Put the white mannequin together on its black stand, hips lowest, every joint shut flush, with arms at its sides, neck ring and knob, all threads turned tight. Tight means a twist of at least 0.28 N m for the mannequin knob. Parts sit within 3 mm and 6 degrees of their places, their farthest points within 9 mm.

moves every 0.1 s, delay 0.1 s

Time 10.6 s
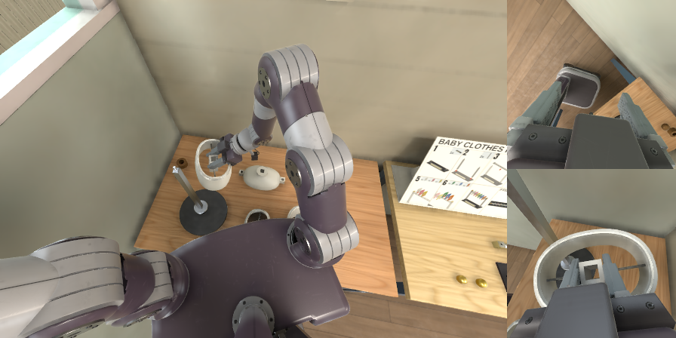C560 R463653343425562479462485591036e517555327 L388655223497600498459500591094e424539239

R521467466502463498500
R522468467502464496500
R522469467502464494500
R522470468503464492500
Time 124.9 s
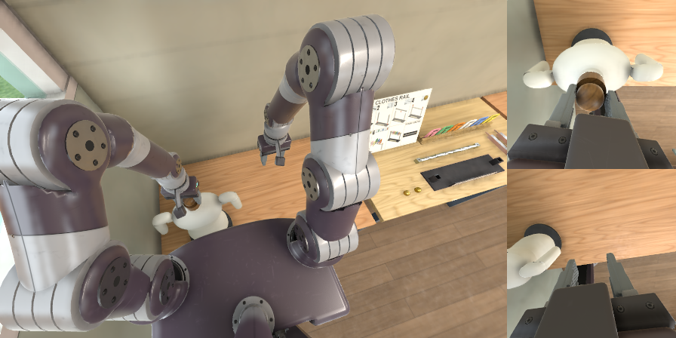C560 R516655348499600504596500529048e527539309 L447664310500600500596500530048e447544280

L500499500501444500500
L500499499501445500500
L501499499500445500500
L500499500500444500500
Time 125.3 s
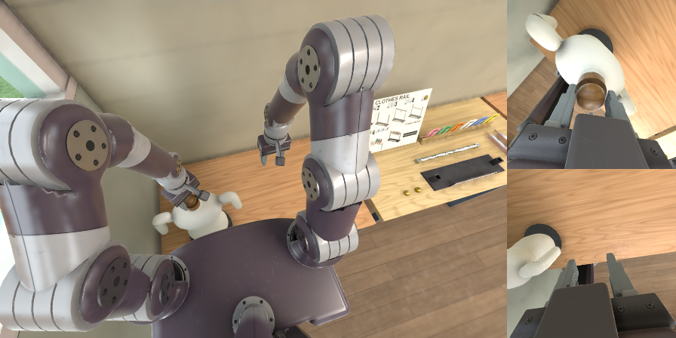C560 R516655348499600504596500529048e527539309 L448663311500600500532500595048e447543280

L500500500500444500500
L500500500500445500500
L500499499501445500500
L499499499501445500500
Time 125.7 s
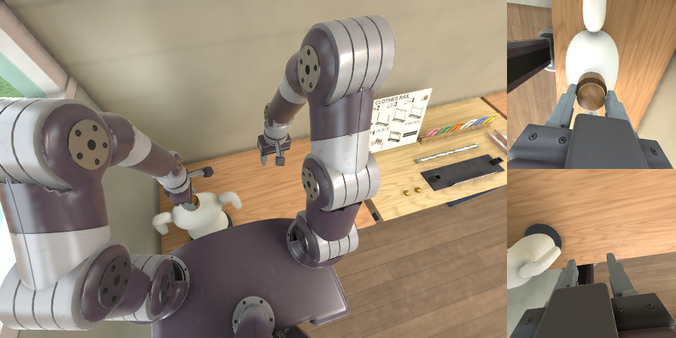C560 R516655348499600504596500529048e527539309 L447663311500600500451500587048e447544280

L499499499500444500500
L499499499500444500500
L500499499501457500500
L500500499501480500500
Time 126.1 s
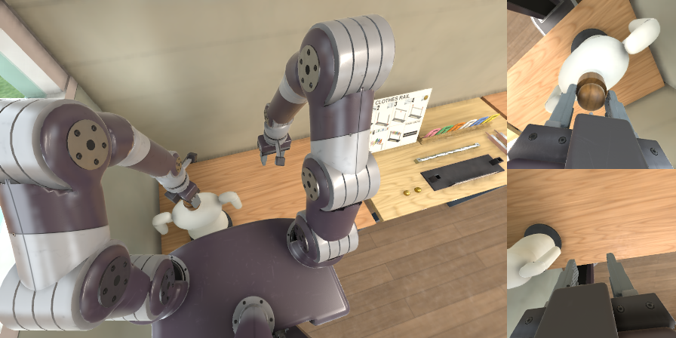C560 R516655348499600504596500529048e527539309 L447663311500600500404500529048e447544280

L500500499500495500500
hold
L500499499500500500488
hold
